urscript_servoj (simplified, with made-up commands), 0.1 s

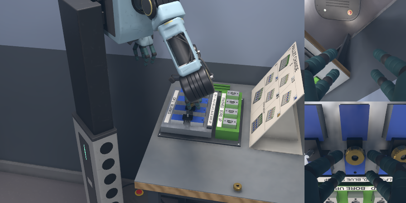R joints 0 44 -55 124 16 -89 16, 267 -174 48, 10 -10 -99, 70 71 0, 35, tips 19 -26 131, 19 26 131, -19 25 131, -19 -25 131. L joints -15 43 -33 136 24 -97 -35, 242 182 104, 0 0 -100, -7 100 0, 52, tips 19 34 131, 19 -34 131, -19 -34 131, -19 34 131. Torso joints 938. Base. Camera -548 -1219 922, 42 72 -55, 85 -52 -3
right: servoj([0.0037, 0.7717, -0.9516, 2.1691, 0.2789, -1.5459, 0.2833])
right: rq_move(175)
right: set_thumb([0.019, -0.026, 0.131])
right: set_index([0.019, 0.026, 0.131])
right: set_middle([-0.019, 0.025, 0.131])
right: set_ring([-0.019, -0.025, 0.131])
left: servoj([-0.2553, 0.7451, -0.5802, 2.3823, 0.4260, -1.6949, -0.6090])
left: rq_move(137)
left: set_thumb([0.019, 0.034, 0.131])
left: set_index([0.019, -0.034, 0.131])
left: set_middle([-0.019, -0.034, 0.131])
left: set_ring([-0.019, 0.034, 0.131])
set_torso([0.938])
set_base([0.000, 0.000, 0.0000])

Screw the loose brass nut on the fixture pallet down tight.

right: servoj([0.1349, 0.8712, -1.0943, 2.1871, 0.3571, -1.4004, -0.2661])
right: set_thumb([0.019, -0.025, 0.131])
set_base([0.000, 0.000, 0.0001])
